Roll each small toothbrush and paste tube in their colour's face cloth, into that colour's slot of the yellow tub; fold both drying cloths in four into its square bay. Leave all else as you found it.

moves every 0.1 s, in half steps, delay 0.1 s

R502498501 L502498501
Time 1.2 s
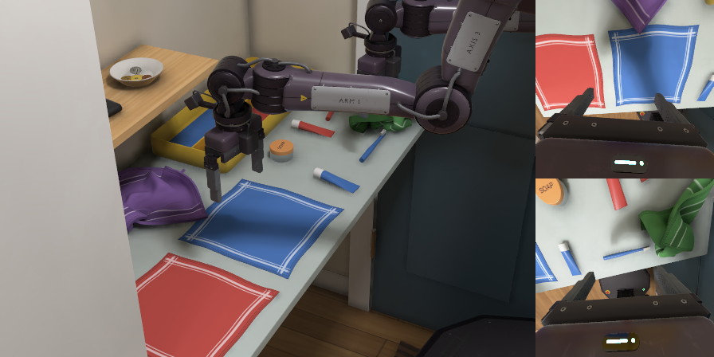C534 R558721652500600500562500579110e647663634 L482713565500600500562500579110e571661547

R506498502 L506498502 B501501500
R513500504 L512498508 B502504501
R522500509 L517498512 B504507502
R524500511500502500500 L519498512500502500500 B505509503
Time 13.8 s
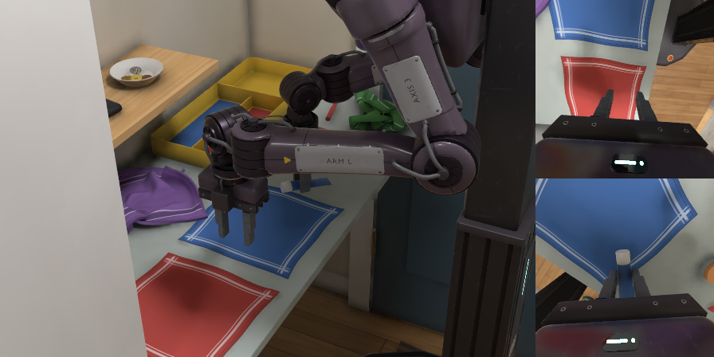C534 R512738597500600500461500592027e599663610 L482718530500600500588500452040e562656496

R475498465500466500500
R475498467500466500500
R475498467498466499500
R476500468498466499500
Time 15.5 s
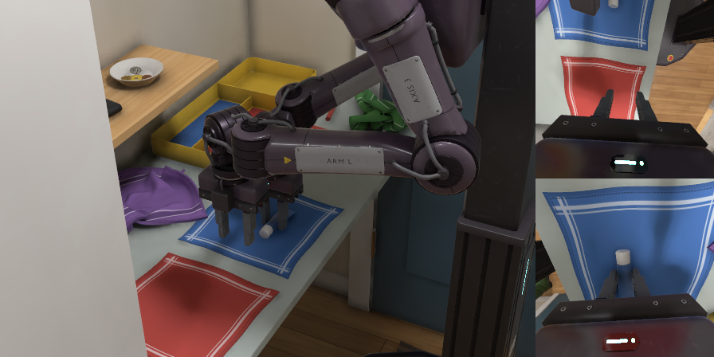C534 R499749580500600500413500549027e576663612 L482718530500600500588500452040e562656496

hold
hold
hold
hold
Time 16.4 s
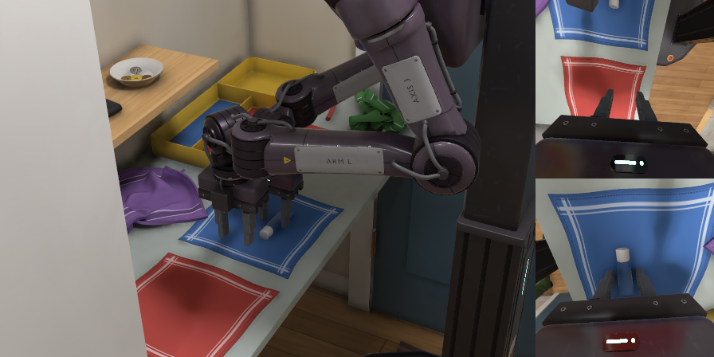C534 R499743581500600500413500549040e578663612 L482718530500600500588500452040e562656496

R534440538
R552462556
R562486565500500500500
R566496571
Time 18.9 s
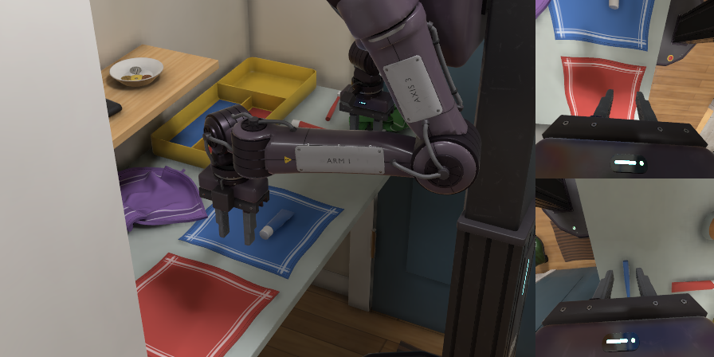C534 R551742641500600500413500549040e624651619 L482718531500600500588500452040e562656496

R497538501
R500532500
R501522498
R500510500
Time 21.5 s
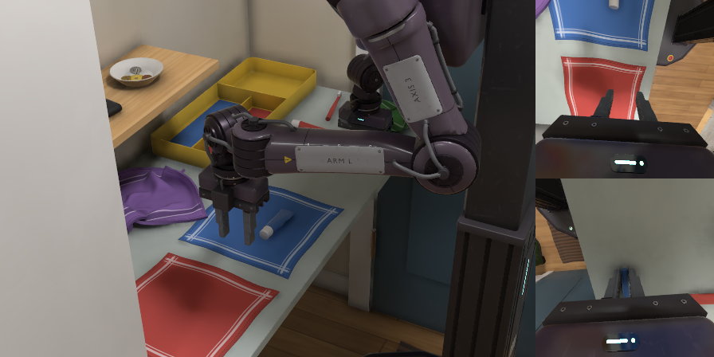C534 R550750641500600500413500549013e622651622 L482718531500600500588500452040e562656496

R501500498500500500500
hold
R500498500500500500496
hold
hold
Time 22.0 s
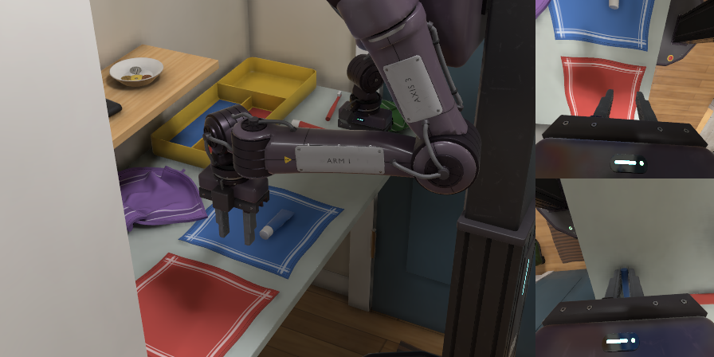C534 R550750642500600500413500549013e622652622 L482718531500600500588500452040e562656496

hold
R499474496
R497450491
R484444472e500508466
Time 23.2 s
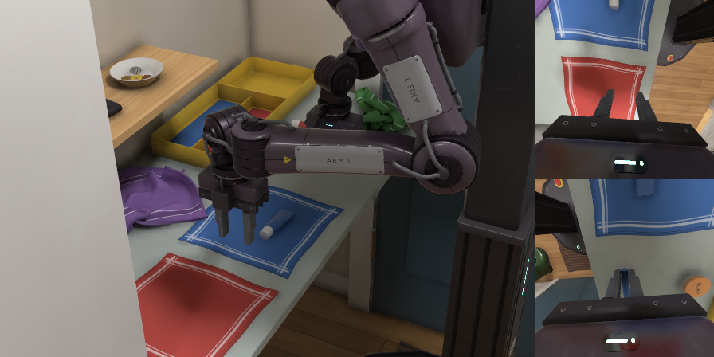C534 R528738610500600500413500549013e612658615 L482718531500600500588500452040e562656496

R446498423
R447498421
R448496423
R448496423
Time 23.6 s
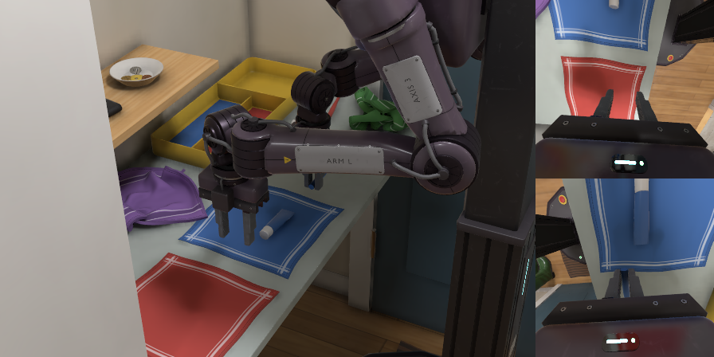C534 R516737593500600500413500549013e600662614 L482718530500600500588500452040e562656496

R448498423
R446498423
R446498423
R448500423
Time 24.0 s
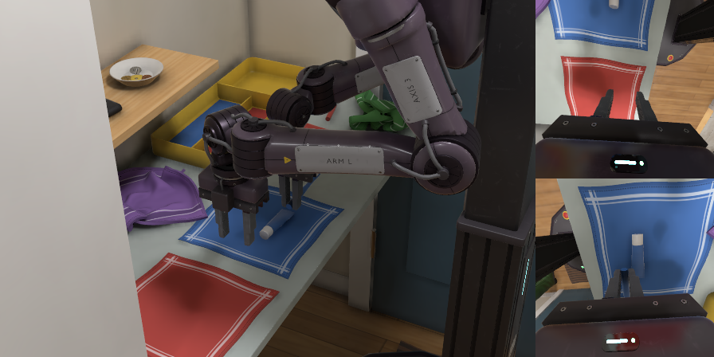C534 R504737576501600500413500549013e585664609 L482718530500600500588500452040e562656496

R452506426
R464530447
R479550473
R492550491
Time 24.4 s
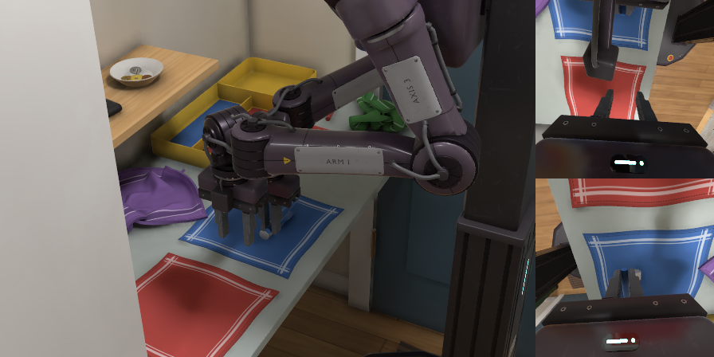C534 R496744564501600501413500549013e571663605 L482718530500600500588500452040e562656496

R500538500
R504520501
R502504501
hold
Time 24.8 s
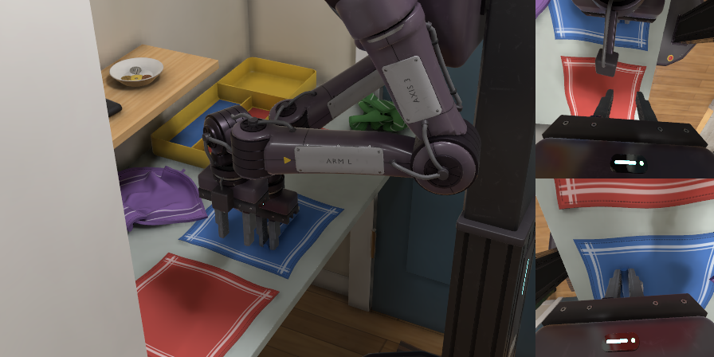C534 R496749564500600500413500549013e569662605 L482718530500600500588500452040e562656496

hold
hold
hold
R504500501
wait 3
R504498501500500500516
hold
hold
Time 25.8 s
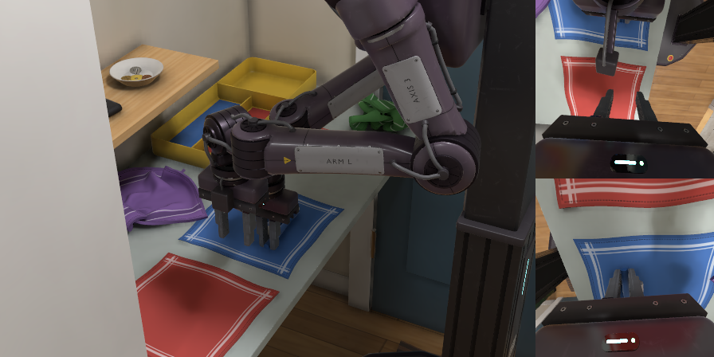C534 R496749564500600500413500549013e569663605 L482718530500600500588500452040e562656496

hold
hold
hold
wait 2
R502484501 L502498501500500500490
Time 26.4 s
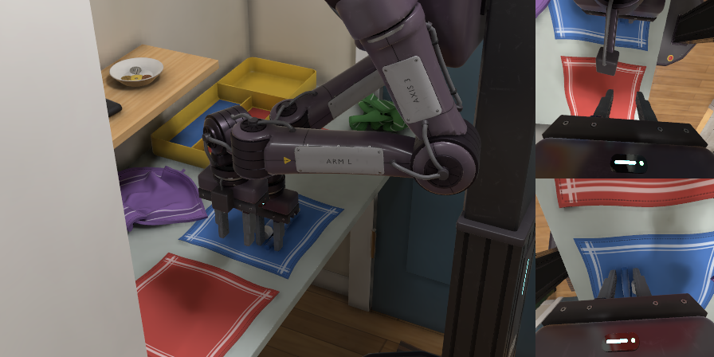C534 R496749564500600500413500549029e569663605 L482718530500600500588500452040e562656496

R501466503
R506454506
R514450510 L506500502
R527462521 L515508513
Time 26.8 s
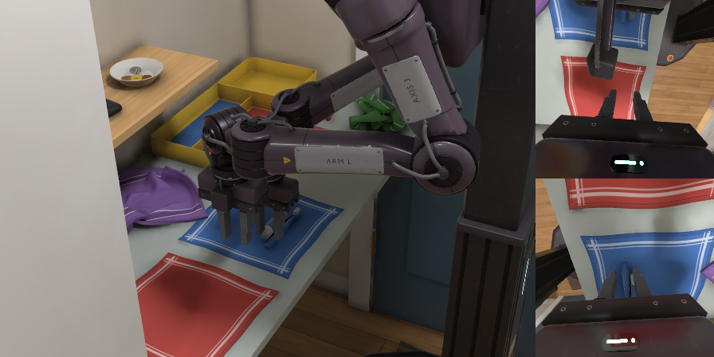C534 R497740565500600500413500549029e574663605 L482718530500600500588500452030e562656496

R541478531 L524516524
R549492538 L535522536
R548498540 L543526543
R548502540 L547530546
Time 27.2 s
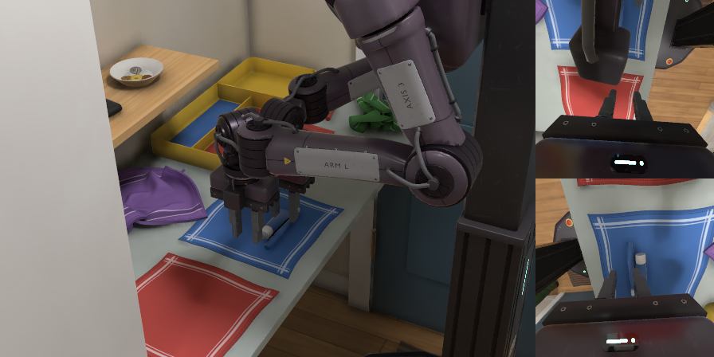C534 R506737573500600500413500549029e585664610 L489723538500600500588500452030e557655484

R548502540 L546530548
R548502540 L547530546
R548504540 L545532543
R549506538 L541538542
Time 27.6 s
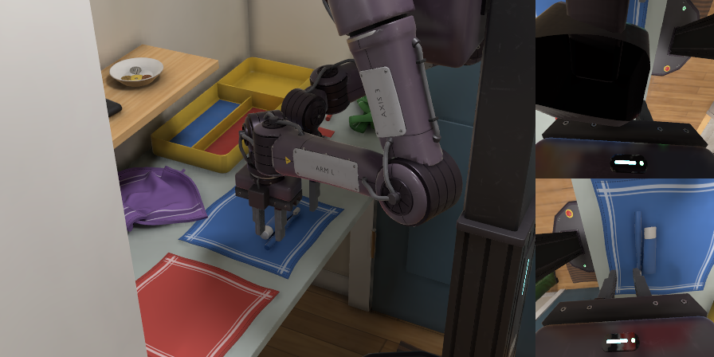C534 R517738582500600500413500549029e597662615 L499730548500600500588500452030e546656475

R546508535 L535546536
R535520530 L522552524
R524532518 L511552512
R512532508 L506542506
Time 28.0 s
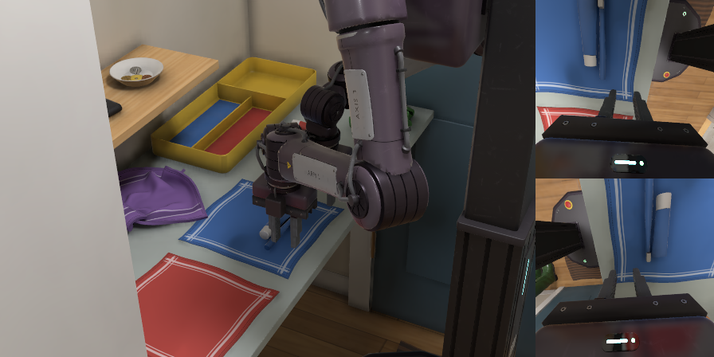C534 R524742589500600500413500549029e603660619 L504741554500600500588500452030e536657475

R504524501 L503528503
R502512501 L503514499
hold
hold
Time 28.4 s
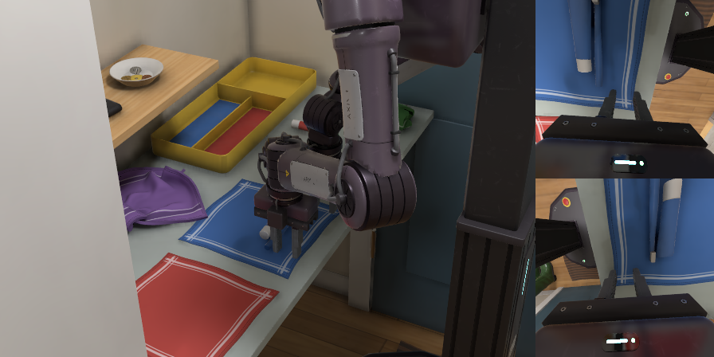C534 R525745589500600500413500549029e602660621 L504746554500600500588500452030e534658476

hold
R500500500
hold
R500502500 L502502501
R501508498 L502508501
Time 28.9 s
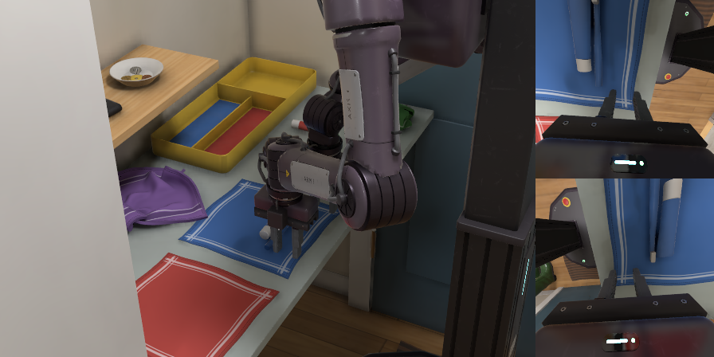C534 R524746589500600500413500549029e602660620 L504746554500600500588500452030e534658476

R501514498 L500514500
R500514500 L500514500
R499514502 L502514501
R500514500 L502514501
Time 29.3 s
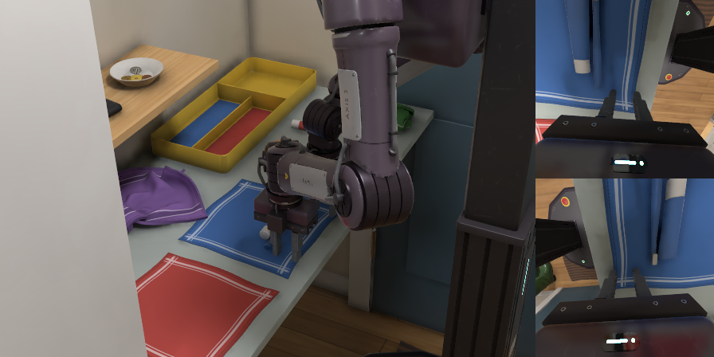C534 R524749589500600500413500549029e600660621 L504749554500600500588500452030e533658477

R500510500 L500510500
hold
hold
R502502501500500500495 L501502498500500500495
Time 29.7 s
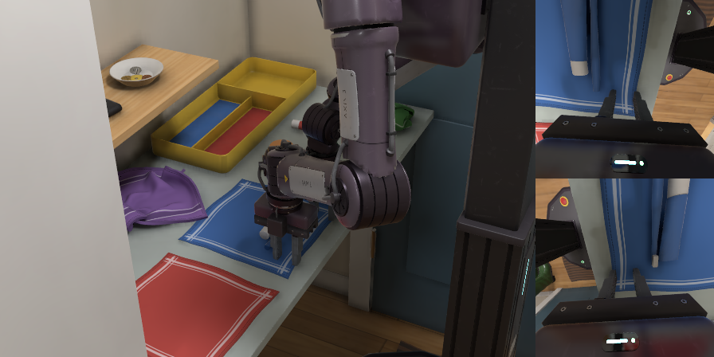C534 R524750589500600500413500549029e599661621 L504750554500600500588500452030e532658477

hold
hold
R502502501499500502505
R503502499500500500505 L501502498499500502495
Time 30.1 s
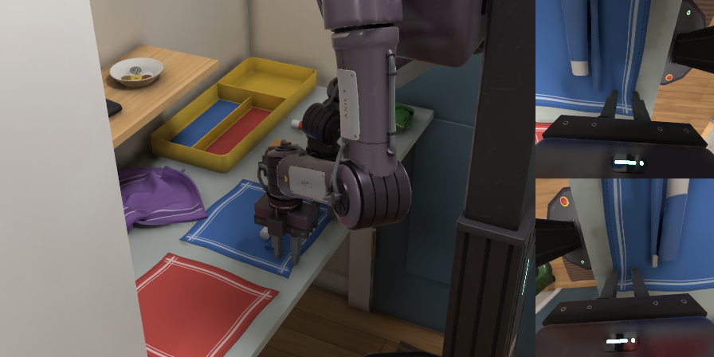C534 R524750589500600500413500549024e600660621 L504750554500600500587500452025e532658477

R503502499500500500505
R502502501502500501505 L500502500500500500495
R502502501500500500505
R502502501500500500505 L503502499500500500495
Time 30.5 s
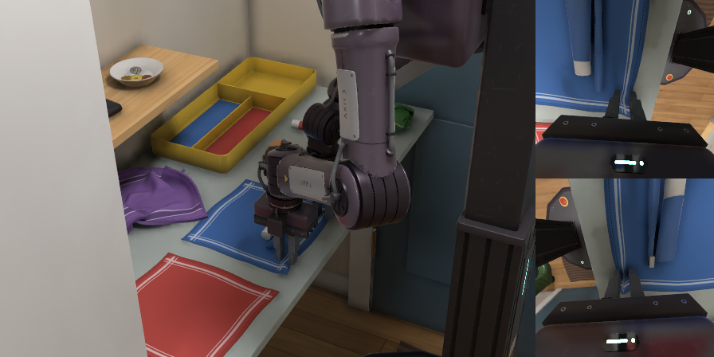C534 R524750589500600500413500549014e599661621 L504750554500600500587500451016e532659477

R502502501500500500505
R503502499500500500505 L501502498500500500497
R503502499500500500505
R502502501500500500505 L503502497500500500497
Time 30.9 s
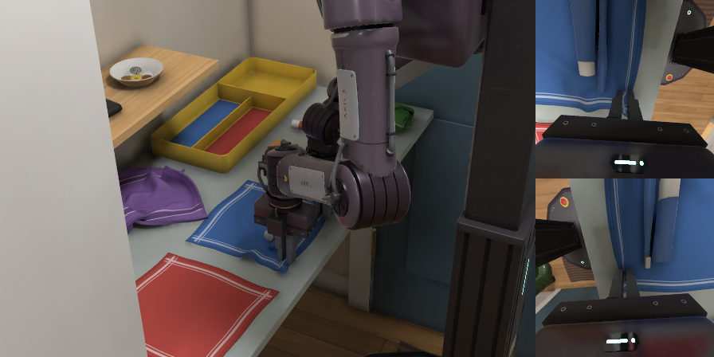C534 R524750589500600500413500549004e599661621 L504750554500600500587500451008e532659477

R502502501
R504502501502500501505
L501502498
R502502501500500500500 L501502498499500502497
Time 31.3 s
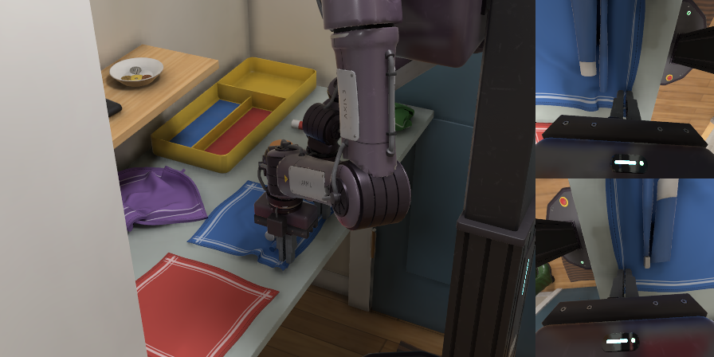C534 R524750589500600500413500548002e599660622 L504750554500600500587500451004e532658477

hold
hold
hold
R501494503 L501494498
R499484504 L498486499498500499505
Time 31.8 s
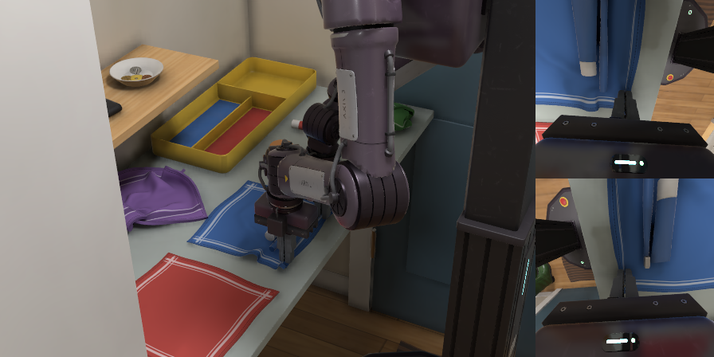C534 R524750589500600500413500548002e600660621 L504750554499600500587501451002e532658477

R497480503 L497480501
R497480501 L497478501500500500500
R496480501 L497480501
R496482501 L497482501
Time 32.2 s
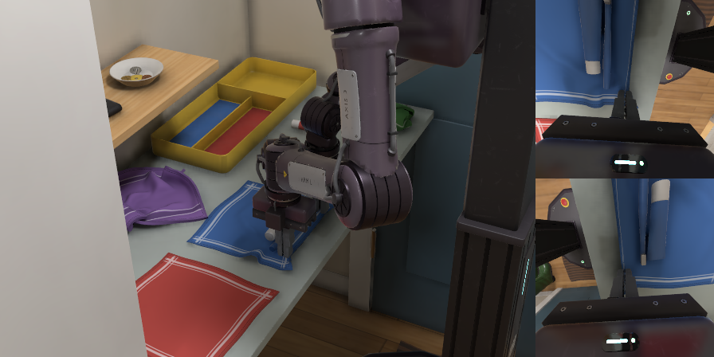C534 R523746590500600500413500548002e601661620 L503746555500600500587500451002e534658477

R497488501 L497488501
hold
hold
hold
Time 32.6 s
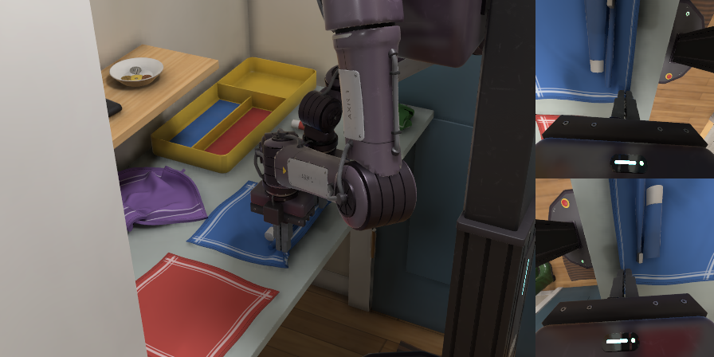C534 R522744590500600500413500549002e601661620 L503744555500600500587500451002e534658477

hold
hold
R501500498
hold
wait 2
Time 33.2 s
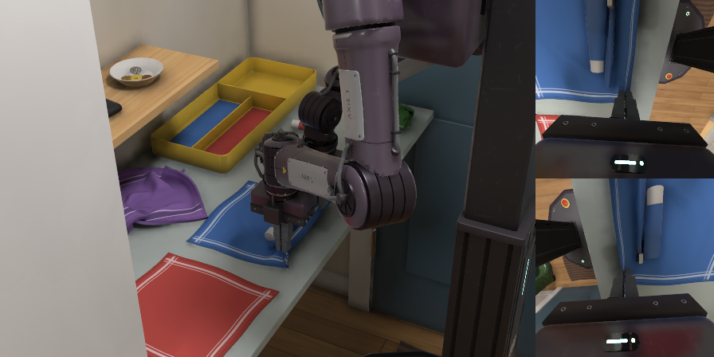C534 R522744590500600500413500548002e601661620 L503744555500600500587500451002e534658477

Re505502489
Re513502479
Re516500474
Re514500475
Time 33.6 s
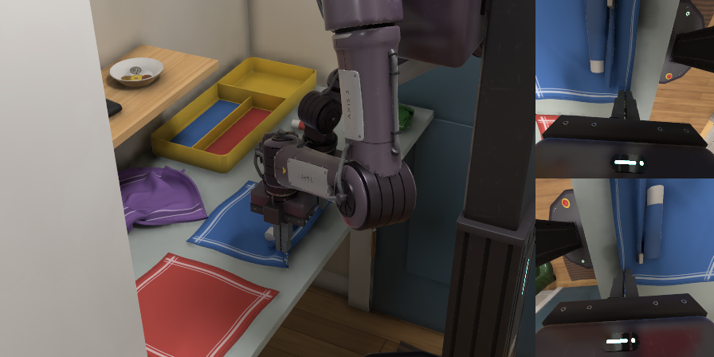C534 R522744590500600500413500549002e603661615 L503744555500600500587500451002e534658477

Re511500476
R499498502501500498500 L499498502499500497500
R492492504497500495500 L492492504497500495500
R486488510495500490500 L486488506495500490500
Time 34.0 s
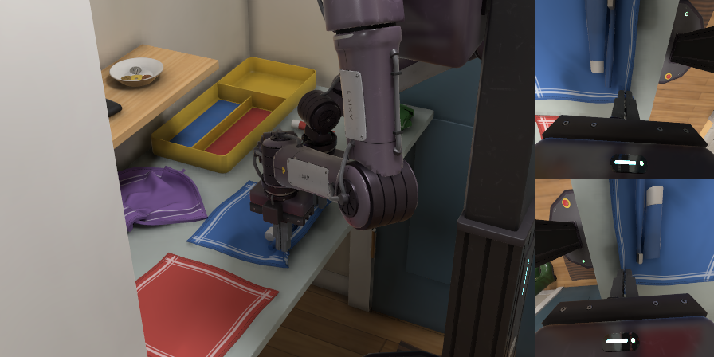C534 R521743590502600499413502548002e604661610 L502743555502600499587498451002e536659479

R481488513492500485500 L480488511492500485500
R479488514491500482500 L477488512489500482500
R476490516491500481500 L475490513487500481500
R474494517489500480500 L472494515487500481500
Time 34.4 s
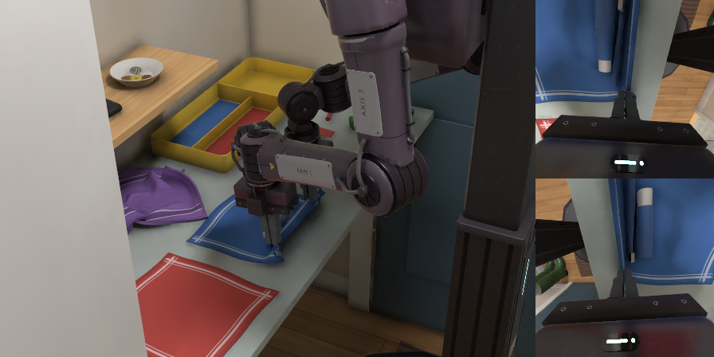C534 R516741593514599492414517548002e595663600 L497741558515599492586483452002e541663496

R474498515489500480500 L473498513487500481500
R477502514489500480500 L475502513489500482500
R479504512491500481500 L479504512488500484500
R482504511493500483500 L482504509490500484500
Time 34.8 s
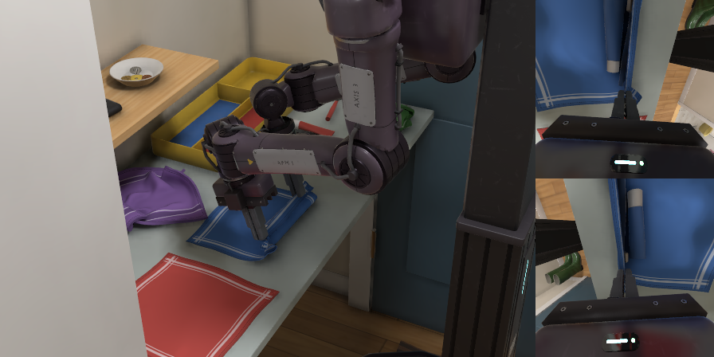C534 R511742596530594484418534546002e580663595 L491742561529594483582466454002e535664511

R487504509493500487500 L486504506493500487500
R492502504496500492500 L492502504496500492500
hold
R502498501500500500500
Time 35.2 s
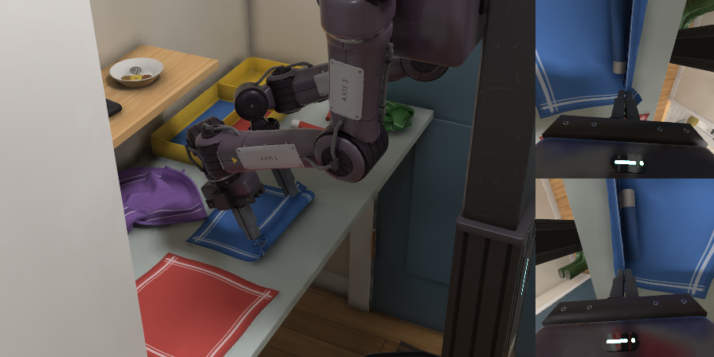C534 R508742597536591481420541545002e573663596 L489742563535591480580459455002e530663516

hold
hold
hold
R500500500 L492500504498500499500
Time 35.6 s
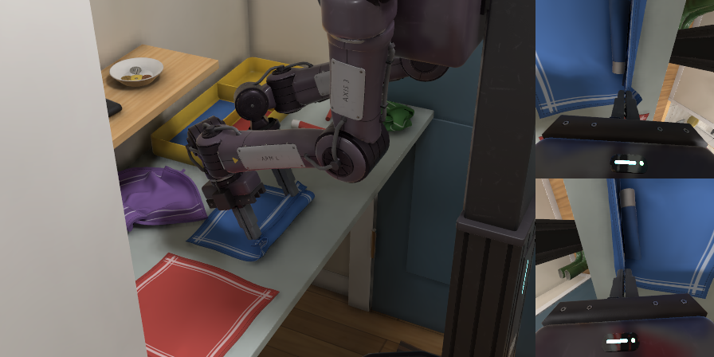C534 R508742598536591480420541545002e573663596 L489742563535591480580460455002e530663516

L486502506499500497500
L483502507499500497500
L484502505
L491500503498500499500
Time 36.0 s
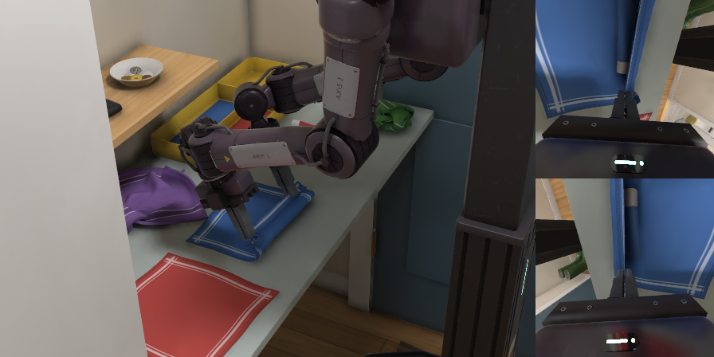C534 R508742598535591480420541545002e573663596 L485743564537591479579458456002e526663519

hold
hold
hold
R504498501500500500533 L501498496500500500533
hold
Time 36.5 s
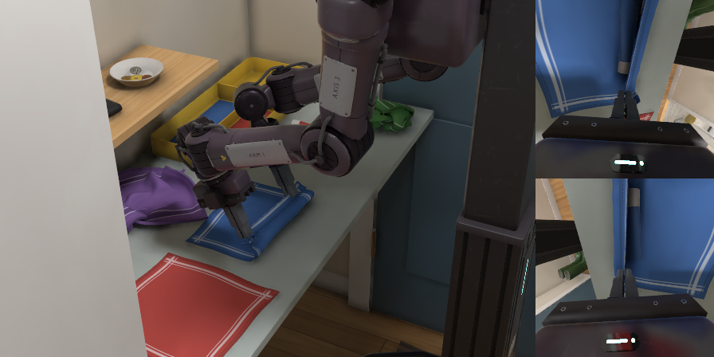C534 R508742597535591480420540545002e573663596 L485743564537590479579457456002e525663519

hold
hold
hold
hold
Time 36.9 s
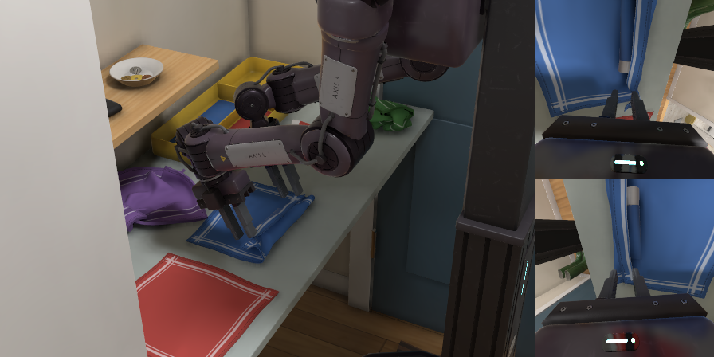C534 R508742598535591480420541545035e573663596 L485743564537590479579457456035e525663519

hold
hold
hold
hold
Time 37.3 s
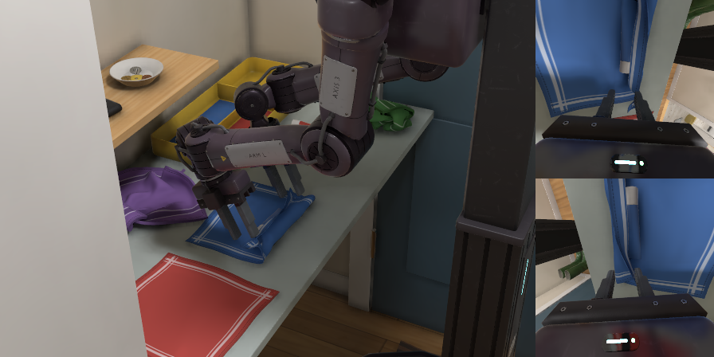C534 R508742598536591480420541545035e573663596 L485743564537590479579457456035e525663519

hold
hold
hold
hold
hold
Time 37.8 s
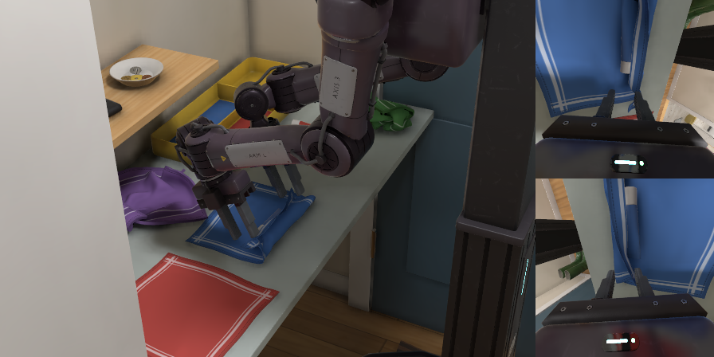C534 R508742598535591480420541545035e573663596 L485743564537590479579457456035e525663519

hold
hold
hold
hold
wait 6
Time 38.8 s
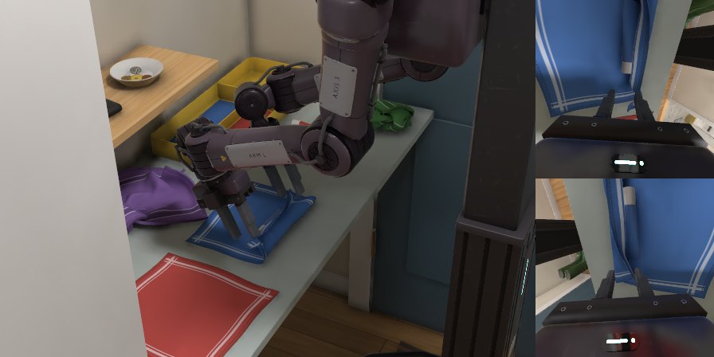C534 R508742598535591480420541545035e573663596 L485743564537590479579457456035e525663519

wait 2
R494504505504500508500 L495502503504500508500
R484506510510500516500 L487504507508500515500
R477508514514500523500 L483504507512500521500
R472508516515500528500 L478504510515500526500
